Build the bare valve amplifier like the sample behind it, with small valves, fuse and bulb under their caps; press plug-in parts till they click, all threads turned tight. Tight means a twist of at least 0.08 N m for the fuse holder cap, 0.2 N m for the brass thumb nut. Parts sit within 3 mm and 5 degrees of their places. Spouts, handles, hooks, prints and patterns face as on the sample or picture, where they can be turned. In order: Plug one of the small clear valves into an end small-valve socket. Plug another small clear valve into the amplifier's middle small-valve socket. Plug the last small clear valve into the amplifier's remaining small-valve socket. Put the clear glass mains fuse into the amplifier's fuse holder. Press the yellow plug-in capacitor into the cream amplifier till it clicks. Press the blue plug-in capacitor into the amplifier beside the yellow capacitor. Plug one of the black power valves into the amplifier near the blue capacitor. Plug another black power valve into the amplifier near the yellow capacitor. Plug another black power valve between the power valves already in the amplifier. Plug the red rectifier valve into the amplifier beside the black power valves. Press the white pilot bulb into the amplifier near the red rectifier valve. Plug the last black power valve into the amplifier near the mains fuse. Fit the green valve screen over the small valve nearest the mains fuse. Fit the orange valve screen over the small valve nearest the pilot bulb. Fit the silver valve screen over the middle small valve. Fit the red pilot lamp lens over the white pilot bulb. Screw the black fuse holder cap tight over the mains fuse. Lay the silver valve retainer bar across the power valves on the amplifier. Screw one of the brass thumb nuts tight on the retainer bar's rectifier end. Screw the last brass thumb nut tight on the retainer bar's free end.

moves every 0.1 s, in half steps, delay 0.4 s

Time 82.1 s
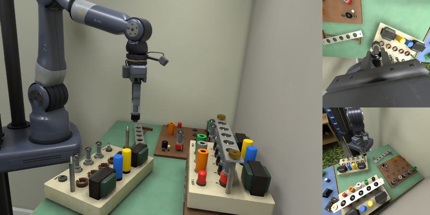C517 R484557440500600501517500401027e409474471

R447512416498548502500
R454540425500546502500
R464568439498544500500
R474588456498536500500
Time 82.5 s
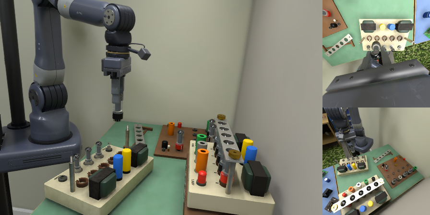C517 R472551421500600501480501402027e405474471

R483596473498526500500
R490592484500518500500
R495576495500510500500
R498548500
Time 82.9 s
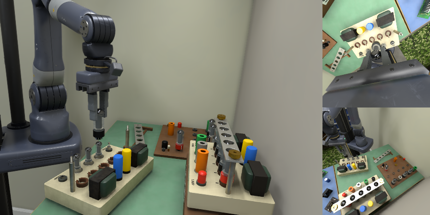C517 R462562406500600500448500415027e407475466

R500520500
hold
hold
hold
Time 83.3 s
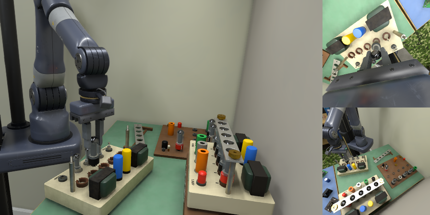C517 R460581403500600500438500421027e413476458

hold
R502500502
hold
hold
R500498502
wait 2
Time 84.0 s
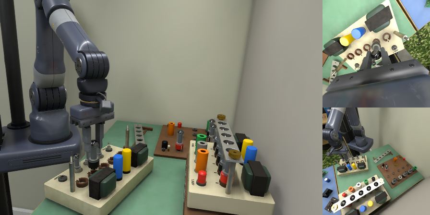C517 R461582403500600500438500421027e414477457

R498508500500502500500
R498518498500504500500
R498522498
R500522500
R500520502
R500520502
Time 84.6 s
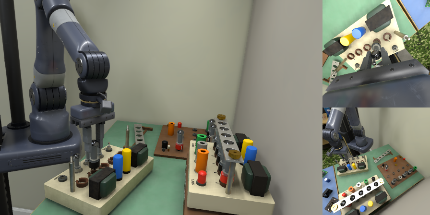C517 R461583403500600500438500422027e414477457

R500522500
R500530500
hold
R500530502
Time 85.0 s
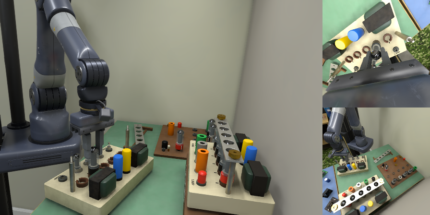C517 R460587403500600500437500422027e416478455

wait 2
R500518502
R500508502
R500502502
R500496502
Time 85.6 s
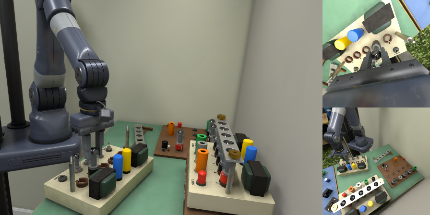C517 R460588403500600500437500422027e416478455

hold
hold
R500496500502500502514
hold
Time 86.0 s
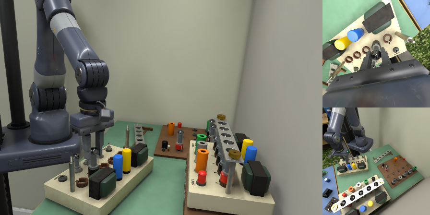C517 R460588403500600500437500422027e416478455

R500496502500500500500
R500500502
hold
hold
R500496500
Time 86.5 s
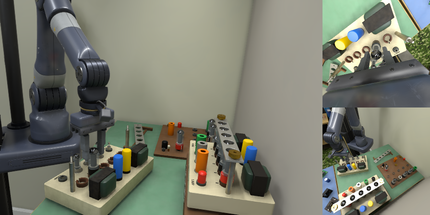C517 R460587403499600500437500422041e416478455

R500474500
R503452505
R519444521500502500500
R539448540500504500500
R557464558502508500500
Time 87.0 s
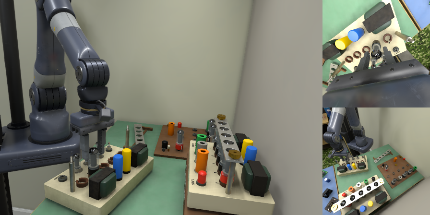C517 R461587403500600500437500422041e416478455

R569480570502516498500
R575492573502524498500
R575498575505528497500
R575502575506532497500
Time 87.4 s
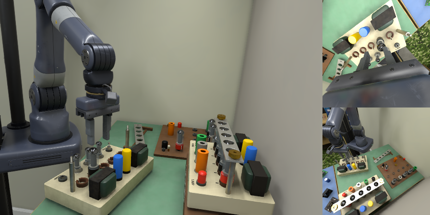C517 R465576407500600500436500423041e412476461

R576504577506536497500
R576504577506538497500
R576504577506538497500
R576506577506538497500
